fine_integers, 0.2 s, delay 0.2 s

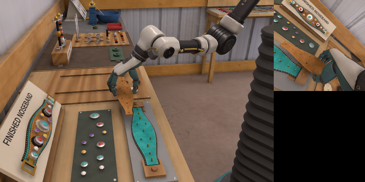R 533 -419 60, 0 0 -100, 85 -52 0, 55, tips 15 12 124, 21 83 126, 4 82 125, -12 81 121, -27 79 109. Base. Camera 1048 259 498, -58 -68 -46, -76 65 0
53283,-41916,5995,27363,15388,-12,5544,1466,1238,12446,2136,8326,12550,386,8238,12498,-1232,8094,12137,-2722,7903,10909,0,0,0

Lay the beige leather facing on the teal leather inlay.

56461,-33189,6000,27321,15578,-51,4073,1505,2711,12263,2097,7462,12462,398,7786,12430,-1186,7808,12087,-2717,7888,10910,0,4,2
